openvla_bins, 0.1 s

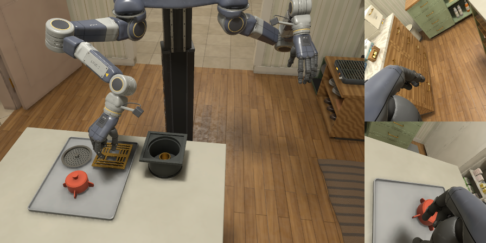R -254 103 1060, 1 76 65, -68 48 -55, 18, tips 15 24 124, 15 70 125, 7 43 74, -10 41 66, -21 39 60. L 431 -187 1182, 0 76 65, -13 -64 76, 96, tips 15 12 123, 21 -106 124, 4 -106 125, -13 -107 122, -28 -104 102. Base. Camera 904, -1 -76 -65

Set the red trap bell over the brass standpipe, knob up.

116 131 126 128 117 118 48 128 128 128 128 128 128 128 128 128 128 128 128 128 128 128 128 128 128 128 128 128 255 128 128 128 128 128 128 128 128 128 128 128 128 128 128 128 128 128 128
